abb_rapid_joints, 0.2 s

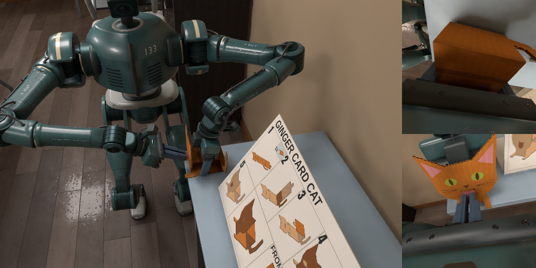R joints 87 29 -99 111 -79 22 -20, 381 112 59, -2 87 -50, 100 2 0, 5. L joints 102 56 -106 122 98 -70 153, 381 173 15, 0 -22 -98, 100 0 0, 79. Torso joints 255. Base. Camera 1077 67 799, -72 11 -68, 17 99 -2
T_ROB_R: MoveAbsJ [86.8,28.5,-99.0,111.3,-79.1,22.5,-20.0], vmax, fine, tool0;
T_ROB_R: g_MoveTo 4.7;
T_ROB_L: MoveAbsJ [101.9,56.4,-106.4,122.0,97.8,-69.8,153.1], vmax, fine, tool0;
T_ROB_L: g_MoveTo 79.3;
Set_torso [255.2];
Set_base [0.0,0.0,0.0];

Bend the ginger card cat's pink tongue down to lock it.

T_ROB_R: MoveAbsJ [85.7,27.6,-99.9,110.4,-80.2,21.5,-20.0], vmax, fine, tool0;
T_ROB_R: g_MoveTo 7.4;
T_ROB_L: MoveAbsJ [101.8,56.4,-106.5,121.9,97.7,-69.7,153.1], vmax, fine, tool0;
T_ROB_L: g_MoveTo 76.7;
